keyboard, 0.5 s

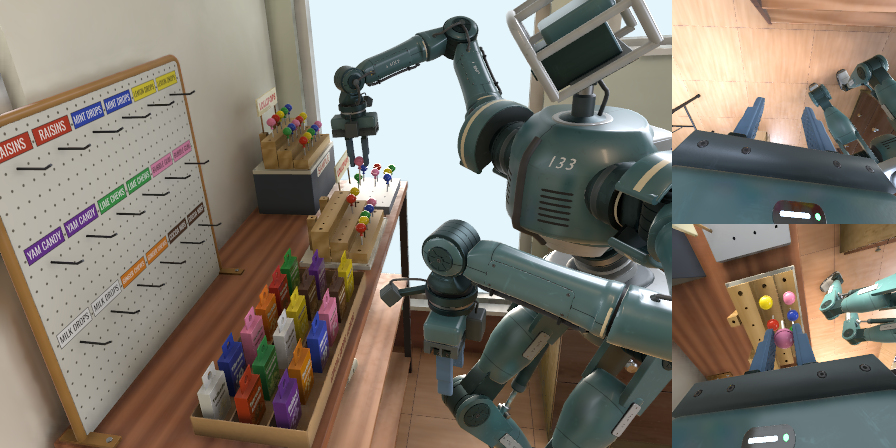R 19 477 1333, 5 100 0, 97 -5 -23, 24. L 121 562 625, 0 100 0, 42 0 91, 53. Base. Camera 686, -4 44 90, 100 9 0

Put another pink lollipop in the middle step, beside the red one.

R> a31 f52 s38 l1 x3
